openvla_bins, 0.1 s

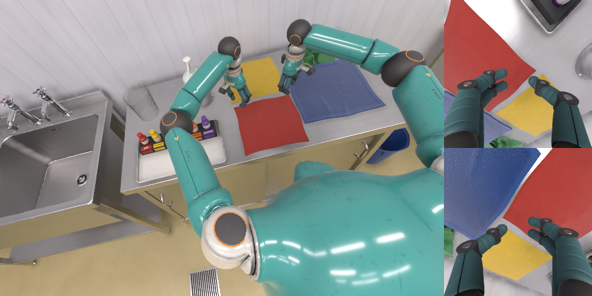R 272 -250 864, 15 44 88, -64 72 -25, 34, tips 0 -27 145, 12 24 146, -12 24 146. L 65 -197 873, 18 48 86, -75 -50 44, 35, tips 0 27 146, 12 -25 147, -12 -25 147. Base. Camera 1665, -18 -50 -85

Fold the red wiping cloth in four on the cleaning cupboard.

128 128 133 124 127 123 70 128 128 128 128 128 128 128 128 128 130 126 134 126 125 123 71 128 128 128 128 128 128 128 128 128 128 128 128
